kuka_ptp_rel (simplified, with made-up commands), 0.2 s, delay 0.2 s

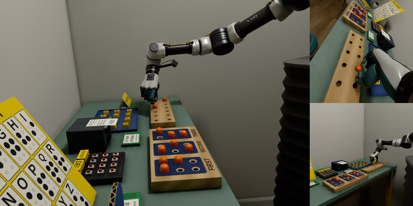R joints 18 58 57 90 -79 -77, 390 -584 49, 0 0 -100, 70 72 0, 15, tips 17 26 106, 17 69 108, 6 43 74, -10 40 66, -21 39 59. Torso joints 414. Base. Camera 945 370 365, -49 -83 -27, -85 52 -6

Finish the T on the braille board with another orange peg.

PTP_REL {A1 0.96, A2 -0.97, A3 -1.65, A4 -1.04, A5 -0.12, A6 -1.15}
